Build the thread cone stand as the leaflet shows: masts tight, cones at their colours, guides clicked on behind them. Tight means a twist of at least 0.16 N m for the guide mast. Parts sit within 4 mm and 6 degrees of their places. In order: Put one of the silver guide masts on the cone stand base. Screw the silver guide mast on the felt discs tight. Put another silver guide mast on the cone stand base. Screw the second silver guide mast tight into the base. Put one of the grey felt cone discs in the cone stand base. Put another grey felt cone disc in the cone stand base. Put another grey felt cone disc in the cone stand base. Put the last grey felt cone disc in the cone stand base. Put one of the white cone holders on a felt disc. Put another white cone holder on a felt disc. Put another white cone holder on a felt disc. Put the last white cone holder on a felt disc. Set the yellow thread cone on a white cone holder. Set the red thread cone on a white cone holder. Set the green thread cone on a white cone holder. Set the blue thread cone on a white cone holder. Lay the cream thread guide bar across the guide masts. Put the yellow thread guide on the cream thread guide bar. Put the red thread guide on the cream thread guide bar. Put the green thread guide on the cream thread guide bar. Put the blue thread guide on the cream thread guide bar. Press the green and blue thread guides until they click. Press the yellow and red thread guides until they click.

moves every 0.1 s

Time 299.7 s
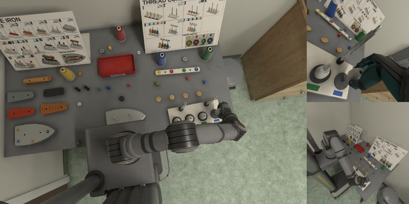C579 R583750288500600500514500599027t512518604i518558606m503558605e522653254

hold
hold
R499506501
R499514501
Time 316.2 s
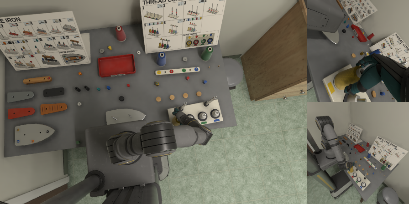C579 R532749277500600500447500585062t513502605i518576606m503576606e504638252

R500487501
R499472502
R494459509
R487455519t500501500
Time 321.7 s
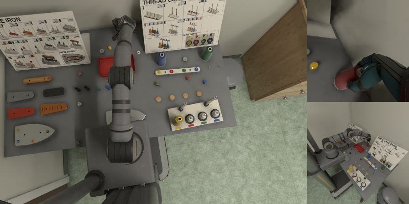C579 R452755400500600500445500584039t513512605i517565606m504563606e471679307

Rt500499499i500499499m500499499
Rt500505499i500497499m500498498
Rt501512498i500493498m500496498
Rt501517497i500490498m500494498
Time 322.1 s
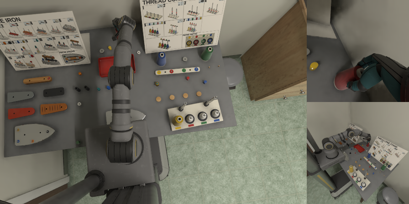C579 R452755400500600500445500584037t513513604i518563605m503562605e471679307

R501497500
R501484499t501514498m500493499
R503469498t501511498i499492499m500494499
R509452494
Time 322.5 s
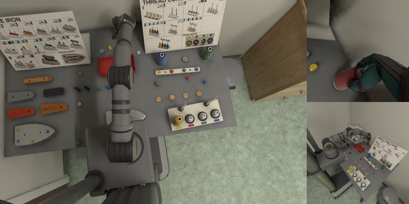C579 R453750400500600500445500584037t513513604i518563605m503562605e471676307

R518443487
R530443479500501500500t500514498i500491499
R539448471500502500500t500516497i500490498
R547457465499504500500t500518497i500489498m501494498
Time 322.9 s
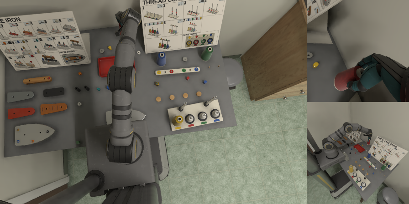C579 R462732394500600500446500584036t513513604i518562605m503561605e475662300

R551465460499505500500
R554472457499506500500i499490498
R555477456499506500500t501517497
R556481454499506500500e512470465
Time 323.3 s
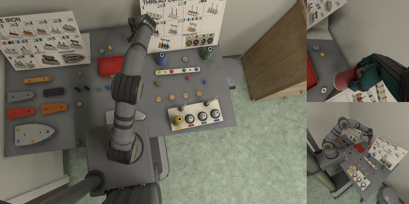C579 R479723381500600500452500588036t512513604i518562605m504562605e481648289

R555484454499506500500
R555486453499506500500
R555487452500506500500
R555488451500505500500
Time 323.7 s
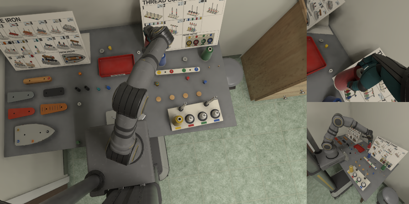C579 R497719366500600500458500591036t512513604i518562605m504562605e485640278

R555489450499505500500
R554490450499505500500
R553490449499506500500
R552490448499506500500
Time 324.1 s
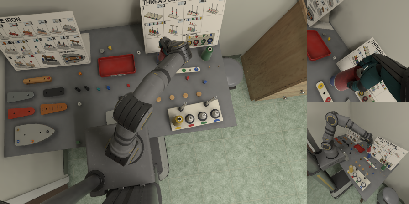C579 R514716350500600500464500593036t512513604i518562605m504562605e487636269

R551490447499506500500
R550490446499506500500
R548490445500506500500
R546489445500506500500t502517497
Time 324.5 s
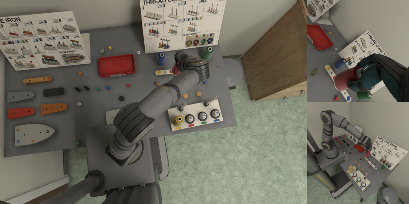C579 R531713333500600500470500595036t513513604i518562605m504562605e488634262

R544489443500507500500
R542488442499507500500
R540487440499507500500
R536486438499505500500
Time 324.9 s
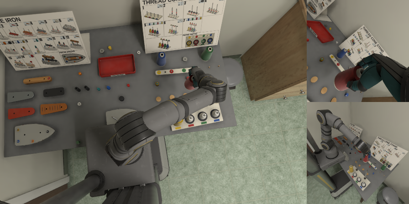C579 R544709314500600500477500597036t513513604i518562605m504561605e489632257

R531487436
R523490433
R515497433
R503514439
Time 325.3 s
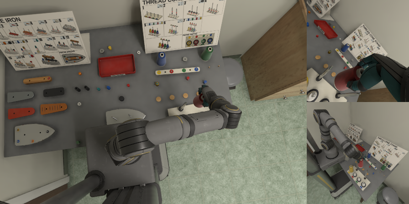C579 R552706293500600500479500598036t513513604i518562605m504561605e489632252

R494533450
R489548467
R490555481
R493553491
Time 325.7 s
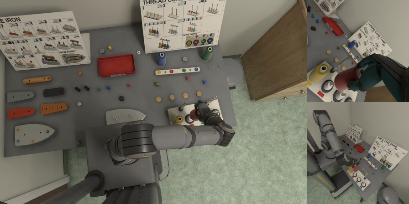C579 R550721282500600500479500598036t513513604i518562605m504561605e492632251

R496546497
R498530499
hold
R499505501500501500500
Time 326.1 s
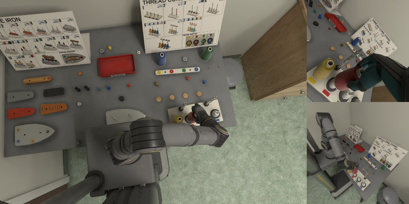C579 R549731281500600500479500598036t513513604i518562605m504561605e497634254

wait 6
R499499501
hold
hold
hold
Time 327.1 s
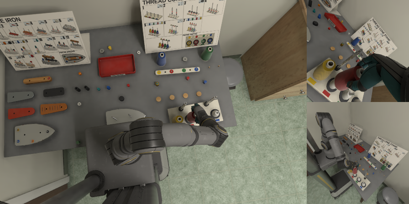C579 R549731281500600500479500598036t513513604i518562605m504561605e497634254

R500505501
R500512502
R500522502
R500529502
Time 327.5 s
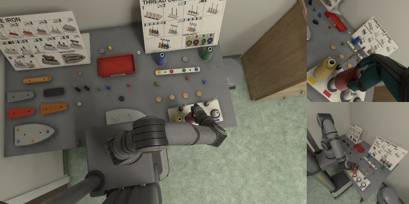C579 R549735281499600500479500598036t513513604i518562605m504561605e499635254

R500532501
R500531501
R500527500
R500521500
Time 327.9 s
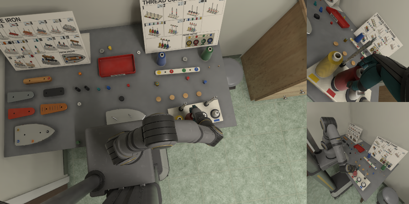C579 R549745281499600500479500598036t513513604i518562605m504561605e505639257

R500516500
R500511501t500513498i500492498m500495499
R499508501t500504500i500497500m500498500
Rt500499500i500501500m500501500
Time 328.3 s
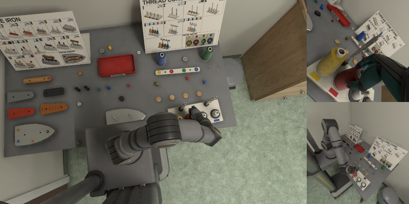C579 R549749281499600500479500598037t513513604i518563605m503562605e508641258

R500502501t500499500i500502500m500501500
Rt500499500i500502500m500502500
Rt500498500i500502500m500503500
Rt500495500i500506500m500507500
Rt500490500i500511500m500512500
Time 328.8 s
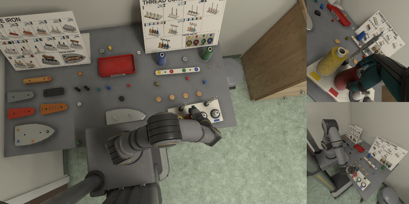C579 R549749281500600500479500598044t513509605i518566606m503566606e508642258

Rt500492500i500510500m500511500
hold
hold
R499489500t499500500
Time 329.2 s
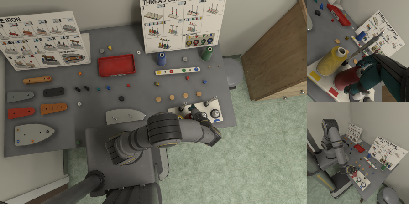C579 R549749281500600500479500598062t513502605i518576606m503576606e508642258

R500475501
R502461506500503500500
R505454514500508500500
R512460529500512500500
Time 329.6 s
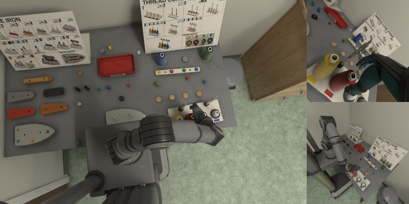C579 R549740283500600500482500598062t512502605i518576606m503577606e502637256

R518473545500515500500
R523486558500515500500
R525495565500514500500
R524499568500512500500
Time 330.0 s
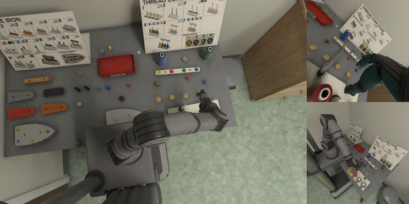C579 R556733298499600499498501600062t512502605i518576606m503577606e500637260

R523501569500511499500
R522501569501511499500
R521501570501510499500
R520501570501510499500
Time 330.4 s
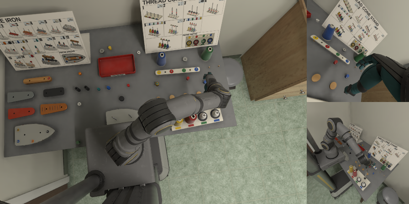C579 R563733320499600499510501599062t512502605i518576606m503577606e504642269

R519501570500510499500
R518501570500510499500
R518501571501511499500
R517502571501511499500
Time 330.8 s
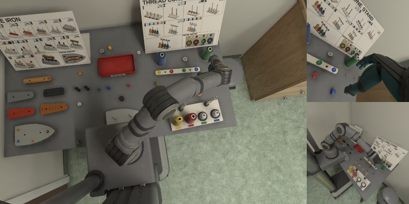C579 R569733342499600499521501598062t512502605i518576606m503577606e506652280

R516503571501512499500
R514507567501513499500
R511512563501514499500
R507521549501513499500
